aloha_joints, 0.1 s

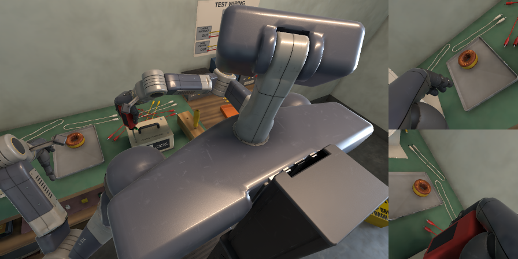R joints -4 87 -73 90 50 -83 54, 454 161 263, 10 4 -99, 82 56 10, 36, tips 16 13 124, 21 64 127, 4 64 127, -12 55 121, -28 56 109. L joints 81 49 -38 109 57 -104 -8, 392 439 218, 0 0 -100, -100 0 0, 96, tips 15 12 123, 21 -106 124, 4 -106 125, -12 -107 122, -28 -105 102. Torso joints 530. Base. Camera -118 230 789, 57 -38 -73, -48 -87 8
[1.421, 0.864, -0.666, 1.905, 0.987, -1.823, -0.145, 1.00, 0.015, 0.012, 0.123, 0.021, -0.106, 0.124, 0.004, -0.106, 0.125, -0.012, -0.107, 0.122, -0.028, -0.105, 0.102, -0.064, 1.522, -1.277, 1.565, 0.881, -1.453, 0.951, 0.37, 0.016, 0.013, 0.124, 0.021, 0.064, 0.127, 0.004, 0.064, 0.127, -0.012, 0.055, 0.121, -0.028, 0.056, 0.109, 0.530, 0.000, 0.000, 0.000]

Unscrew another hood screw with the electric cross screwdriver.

[1.419, 0.866, -0.666, 1.902, 0.987, -1.823, -0.144, 1.00, 0.015, 0.012, 0.123, 0.021, -0.106, 0.124, 0.004, -0.106, 0.125, -0.013, -0.107, 0.122, -0.028, -0.105, 0.102, -0.060, 1.508, -1.289, 1.566, 0.875, -1.443, 0.952, 0.22, 0.018, 0.049, 0.115, 0.020, 0.041, 0.118, 0.005, 0.051, 0.121, -0.012, 0.054, 0.122, -0.028, 0.056, 0.109, 0.530, 0.000, 0.000, 0.000]
